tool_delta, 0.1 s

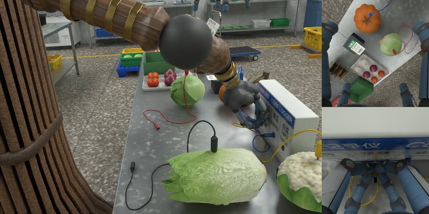R 329 497 940, 53 85 -1, -60 37 -70, 11, tips 0 -14 176, 13 0 175, 3 17 177, -17 -3 177. L 253 114 1286, 0 100 0, -5 0 -100, 195, tips 0 110 179, 110 0 179, 0 -110 179, -110 0 179. Camera 571, -2 41 91, 100 5 0

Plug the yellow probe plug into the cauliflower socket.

R501500502500500500489t500517489i475500482m497472480r529503480 L500500500500500500500
